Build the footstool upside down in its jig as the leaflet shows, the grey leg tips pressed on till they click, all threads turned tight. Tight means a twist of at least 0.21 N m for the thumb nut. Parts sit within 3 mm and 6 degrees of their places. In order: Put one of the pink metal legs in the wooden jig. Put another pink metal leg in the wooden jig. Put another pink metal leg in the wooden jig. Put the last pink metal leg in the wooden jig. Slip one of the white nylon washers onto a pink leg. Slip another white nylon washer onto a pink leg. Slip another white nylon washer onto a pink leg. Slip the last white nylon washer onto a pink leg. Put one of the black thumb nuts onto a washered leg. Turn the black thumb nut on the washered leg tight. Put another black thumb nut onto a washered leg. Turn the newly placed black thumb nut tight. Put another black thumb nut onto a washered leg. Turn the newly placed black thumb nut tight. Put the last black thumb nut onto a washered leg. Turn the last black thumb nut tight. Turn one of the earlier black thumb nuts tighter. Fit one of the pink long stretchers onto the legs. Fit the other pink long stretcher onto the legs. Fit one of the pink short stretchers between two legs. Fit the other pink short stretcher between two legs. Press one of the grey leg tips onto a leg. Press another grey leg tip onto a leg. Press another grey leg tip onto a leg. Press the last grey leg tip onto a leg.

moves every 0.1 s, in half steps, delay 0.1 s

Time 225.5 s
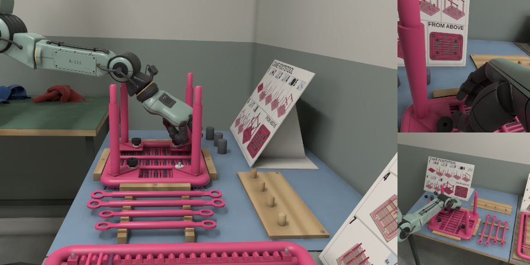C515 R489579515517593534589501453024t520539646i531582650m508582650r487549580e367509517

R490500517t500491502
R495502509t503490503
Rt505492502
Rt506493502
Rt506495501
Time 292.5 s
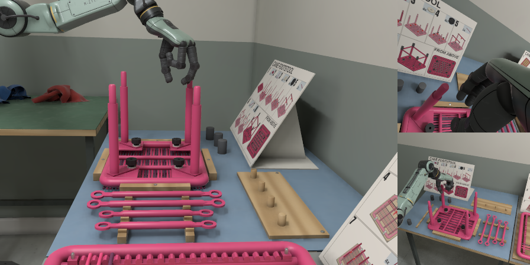C515 R484536523500600500592500460033t519530649i531582650m508583650r487548580e371499526

R500588502500482500500
R498594502500484500500
R498594500500486498500
R498588500500486498500
R500578500500488498500
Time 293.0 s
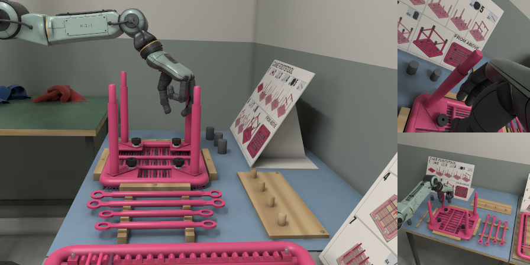C515 R484560523499600500597501474033t519530649i531582650m508583650r487548580e368500525

R500556500500492498500
R500538500
R500520500
hold
hold
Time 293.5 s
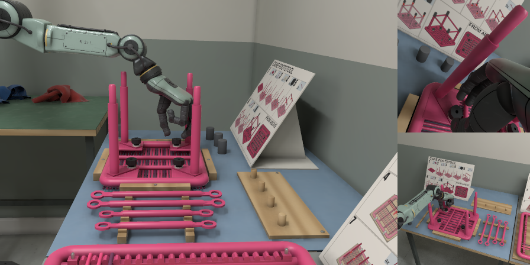C515 R484574523500600500598500480033t519530649i531582650m508583650r487548580e369500524

hold
R500508500t500501500
R500516500t501506499i500498500m500498500r500500499
R500518500t500501500i500500501m500499500r499500500
R500516500t500507498i500497499m500497499r500500499
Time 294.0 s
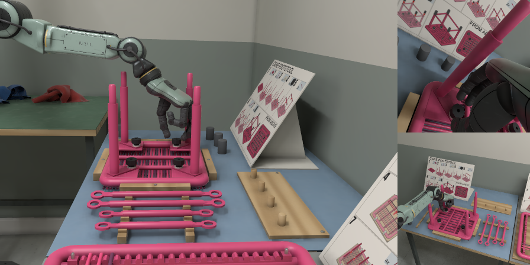C515 R484576523500600500598500480031t519531648i531581650m508582650r487548580e369500524

R500512500500502500500t500499500i500499500m500499500r500500501
R500510500500506500500t500502501i500495500m500496501
Rm500497501
R500500500500498500500t500502501i500495500m500495500
R500500500500494500500t500505500i500499500m500494500
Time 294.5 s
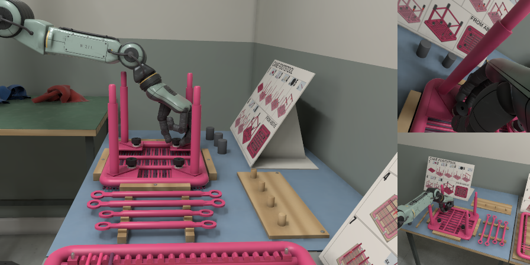C515 R484579523500600500597500478024t520534649i531578650m508578650r486548580e370499524

R500500500500492500500t500506500
R500500500500496500500t500501500m500498500
R500500500500504500500t501514496i499491498m500494497r500500498
R500500500500522500500t502523492i498486496m500490495r500500496
R500500502500538500500t501520493i498488496m500491495
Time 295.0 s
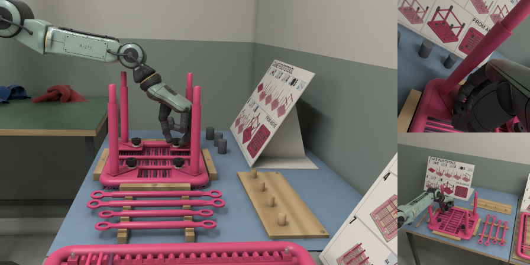C515 R484579523500600500598500480019t520537649i531577650m508574650r486548580e370499524

R500500502498546500500t503524492i498487496m499489495r500500496
R500500500498550500500t504527490i498485495m499487494r500500497
R500498500500552500500t505532487i497484494m499485493r500500497
R500498500500556500500t506534486i497483494m499484493r500501497
R502498500500558502500t506534485i496482493m499484492r500501497
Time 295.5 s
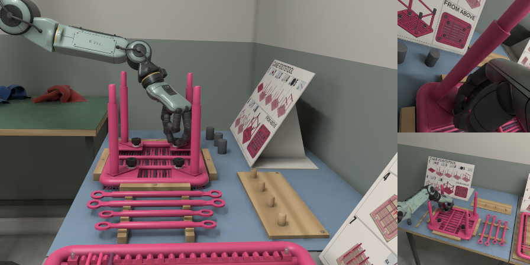C515 R484579523500600500581500441016t518538648i532575650m508574649r487549574e374497529

R502498500498556502500t506535485r500501497
R502498500498552500500t507536484i496481493m499483492r500501497
R500498500500546500500i497481493r500501497
R500498500500528502500
Rt509536484r500501498
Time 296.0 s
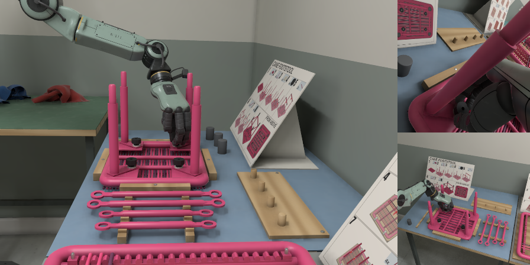C515 R484579523501600500543500410016t517539648i530574650m507574649r486550569e390486535

hold
hold
R498498498500498500500t504519494i498490497m500491496
R498498498500496500500t499500500i500499500m500499500r500500501
R498498498500490500500t499500500i500501500m500501500
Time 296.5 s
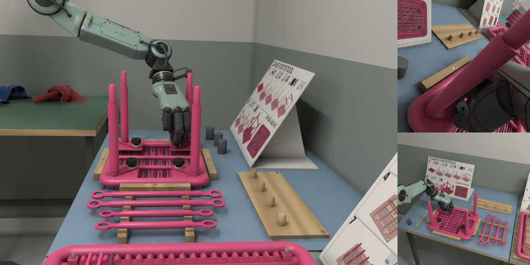C515 R484579523500600499540500408016t517539648i531574650m507574649r486551567e392484536

R498500500502482500500t499500500
R498500500502466500500t500501500i500501500m500501500
R498500500500450500500t500500499i500501500m500501500
R498500500500442500500t500497499i500504500m500504500
R500500498500442498500m500505499
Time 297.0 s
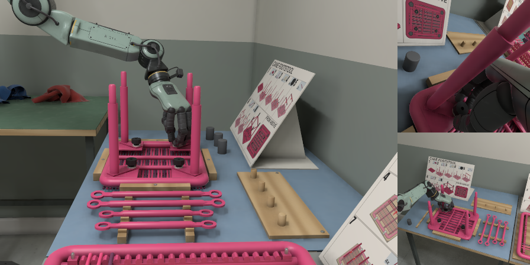C515 R484579523499600500562500422021t517536649i532577650m507575650r486551568e382492533

R500500498500444498500t500496499
R500500500500446498500t501498500i500499500m500501500r500499503
R500500500502450498500t502499501i499499500m501499501r500498506
R500500500502456500500t503500501i499497500m501500501r500497511
R500500498502468500500t502503501i499495500m501497501
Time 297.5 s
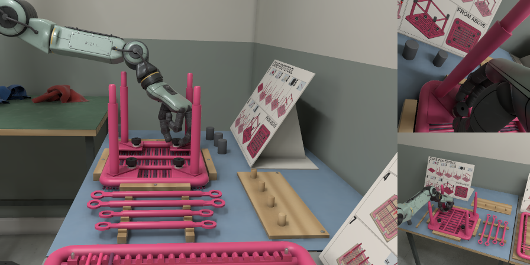C515 R484579523500600499593500463028t517532648i531579650m507580649r486550571e371499526

R500498498502482498500t501504500i500494500m500495500
R500500500500488498500t500504500i500497500m500495500
R498502502500492500500t500504500i500500499m500494499
Rt500499500m500495500
R500500500500506500500t501507498i499492498m500496498r500500499
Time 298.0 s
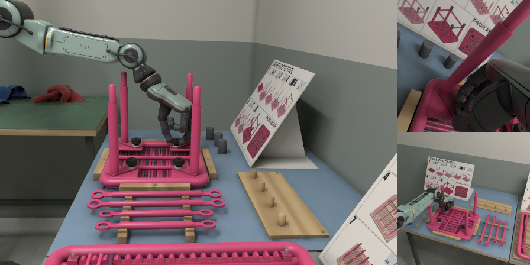C515 R484579523500600499598500482021t519536649i531576651m508575650r486548580e370499524

R500500500500524500500t502521493i498484496m499489495r500500497
R498500500500540500500t504535486i497479493m499484491r500500496
R498500502500546500500t505535486m499484492
R498500500500550500500i496481493r500500496
R498500500500554500500t509535486i496480493m499482492
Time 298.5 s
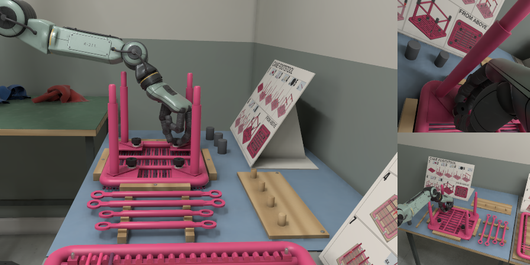C515 R484579523500600500591500458016t516538648i531573650m508573649r486548576e372498527

R498500500500558502500r500500497
R498500500500560502500r500501497
R498500500498556502500t512536485r500501497
R498500500498552502500
R496500500500544502500t515536485i496482493m500481491r500501497
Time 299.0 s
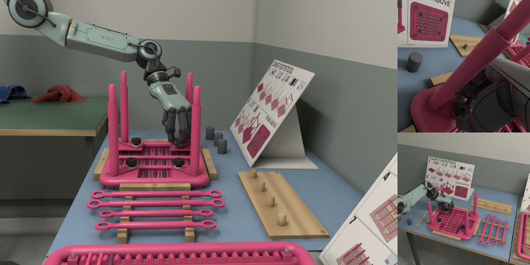C515 R484579523501600500557500418015t513538647i531572650m507574650r486549571e383491533

R496500500500526502500
hold
Rt517536485r500502499
hold
Rt512526491i498487495m499486494
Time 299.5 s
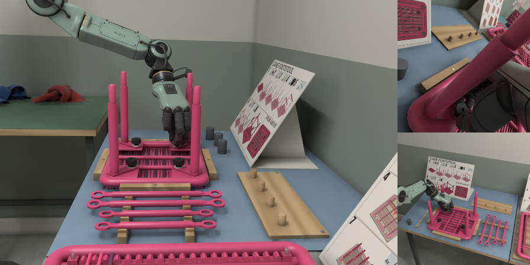C515 R484579523501600499540499408015t513538648i531572650m509574650r486551568e391484536

Rt503508499i499496499m499496499r500499500
R496500500502496502500t499500500i500501500m500501500
R498500500502490502500t500499500
R496502500500482500500i499501500
R498502500500462500500t500499500m500500499
R498500500500446500500t500497500i499502500m500503500
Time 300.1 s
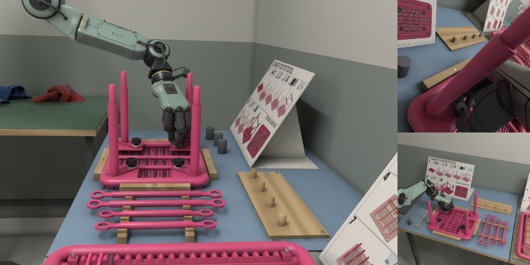C515 R484579523500600500547500412020t512536648i531574650m509576650r486550568e388487535

R498500500500442500500t503495500i500505499m500505500r500499504
R498500500500442498500t505497500i500505499r500499506
R500500502502442498500t505499501m500501500r500499506
R502498500502446498500t504501501i500501500r500499507
R502498498500450498500i500499500r500499506
